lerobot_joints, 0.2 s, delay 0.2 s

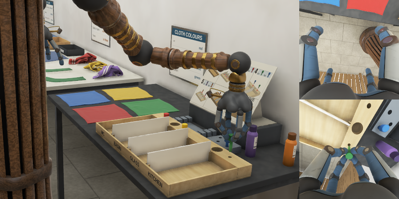R joints -15 57 95 106 -57 -95 -43, 478 -598 959, 0 0 -100, 67 -75 0, 20, tips 0 -19 178, 20 0 179, -1 20 179, -20 0 178. L joints 89 69 -92 131 73 -102 155, 465 426 1109, 0 0 -100, 42 -91 0, 195, tips 0 110 179, 110 0 179, 0 -110 179, -110 0 179. Torso joints 502. Base. Camera -902 -1104 1521, 81 52 -29, 55 -84 3
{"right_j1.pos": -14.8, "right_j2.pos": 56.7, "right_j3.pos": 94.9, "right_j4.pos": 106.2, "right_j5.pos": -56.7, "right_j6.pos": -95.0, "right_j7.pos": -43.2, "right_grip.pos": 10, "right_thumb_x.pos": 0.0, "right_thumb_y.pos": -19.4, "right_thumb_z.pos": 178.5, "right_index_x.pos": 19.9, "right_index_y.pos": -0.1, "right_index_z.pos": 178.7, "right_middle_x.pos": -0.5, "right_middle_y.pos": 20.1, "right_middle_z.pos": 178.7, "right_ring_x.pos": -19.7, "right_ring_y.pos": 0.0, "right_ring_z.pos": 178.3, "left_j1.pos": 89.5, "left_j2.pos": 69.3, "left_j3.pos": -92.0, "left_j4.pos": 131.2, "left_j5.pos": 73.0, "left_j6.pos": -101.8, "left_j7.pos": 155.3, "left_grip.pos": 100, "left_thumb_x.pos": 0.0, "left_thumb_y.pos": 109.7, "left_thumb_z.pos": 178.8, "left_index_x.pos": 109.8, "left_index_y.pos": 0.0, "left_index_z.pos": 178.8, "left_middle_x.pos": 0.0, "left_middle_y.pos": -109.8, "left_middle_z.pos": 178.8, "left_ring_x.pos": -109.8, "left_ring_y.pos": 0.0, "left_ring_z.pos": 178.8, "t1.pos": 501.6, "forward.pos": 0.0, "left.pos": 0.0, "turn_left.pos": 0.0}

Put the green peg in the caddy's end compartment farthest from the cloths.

{"right_j1.pos": -14.9, "right_j2.pos": 56.1, "right_j3.pos": 95.5, "right_j4.pos": 105.6, "right_j5.pos": -55.9, "right_j6.pos": -94.2, "right_j7.pos": -42.8, "right_grip.pos": 3, "right_thumb_x.pos": 0.0, "right_thumb_y.pos": -4.4, "right_thumb_z.pos": 170.1, "right_index_x.pos": -2.2, "right_index_y.pos": 0.0, "right_index_z.pos": 165.6, "right_middle_x.pos": -0.4, "right_middle_y.pos": -2.0, "right_middle_z.pos": 165.6, "right_ring_x.pos": 1.3, "right_ring_y.pos": 0.8, "right_ring_z.pos": 166.3, "left_j1.pos": 89.4, "left_j2.pos": 69.3, "left_j3.pos": -92.1, "left_j4.pos": 131.2, "left_j5.pos": 72.9, "left_j6.pos": -101.8, "left_j7.pos": 155.4, "left_grip.pos": 100, "left_thumb_x.pos": 0.0, "left_thumb_y.pos": 109.7, "left_thumb_z.pos": 178.8, "left_index_x.pos": 109.8, "left_index_y.pos": 0.0, "left_index_z.pos": 178.8, "left_middle_x.pos": 0.0, "left_middle_y.pos": -109.8, "left_middle_z.pos": 178.8, "left_ring_x.pos": -109.8, "left_ring_y.pos": 0.0, "left_ring_z.pos": 178.8, "t1.pos": 501.6, "forward.pos": 0.0, "left.pos": -0.1, "turn_left.pos": 0.0}
